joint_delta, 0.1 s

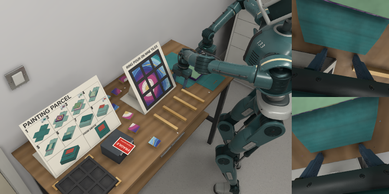R joints 85 69 -120 114 70 -72 -13, 334 -369 14, -9 -20 -98, 90 -44 0, 90. L joints 85 -11 -120 61 91 -70 -41, 472 -56 14, 8 17 -98, -90 43 -1, 64. Torso joints 437. Base. Camera 367 1168 1129, 17 -68 -71, -97 -25 0

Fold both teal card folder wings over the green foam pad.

R497491506497505502527501 L502495500514493504556501 B500500500
